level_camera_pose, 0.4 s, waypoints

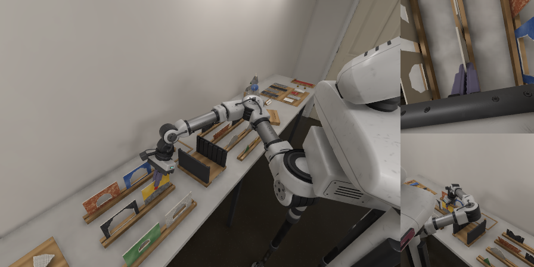R -163 640 508, -27 91 -32, -76 0 65, 2. Base. Camera 753, 2 60 80, 100 -3 0
R459660377473591468424500565002 B500500500

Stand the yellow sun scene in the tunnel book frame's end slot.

R464640385472590467424500565000
